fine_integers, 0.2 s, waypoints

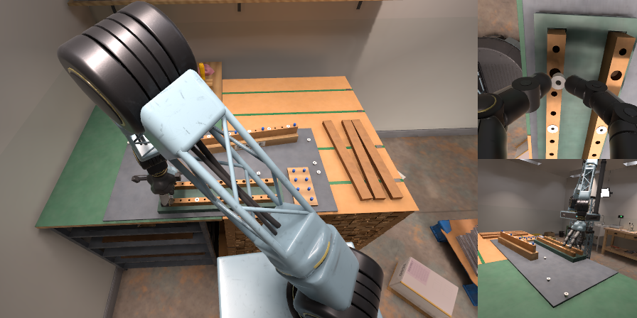R 486 419 107, 1 1 -100, 100 -7 0, 13, tips 0 -19 176, 30 110 168, 0 18 178, -30 111 167. Camera 13 194 939, 60 -7 -80, -11 -99 0
48621,41888,10732,-22947,-21386,-187,1350,0,-1860,17629,3034,11045,16774,0,1820,17758,-3034,11127,16717

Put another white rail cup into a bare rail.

48383,41654,9886,-22950,-21386,-47,26,0,-1613,17538,3034,10991,16780,0,1371,17654,-3034,11082,16747
